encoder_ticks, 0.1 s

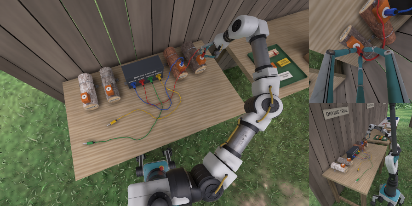R joints 130 49 -109 46 -67 82 150, 794 -431 178, 36 16 -92, 83 39 40, 26, tips 0 -19 199, 17 9 199, -17 9 199. Torso joints 178. Base. Camera 241 -17 847, 35 -5 -93, -15 -99 0
3526,2611,802,2570,1281,2978,3754,26,0,-19,199,17,9,199,-17,9,199,178,0,0,2048

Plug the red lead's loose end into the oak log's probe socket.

3524,2601,800,2554,1282,2987,3751,26,0,-19,199,17,9,199,-17,9,199,178,0,0,2048
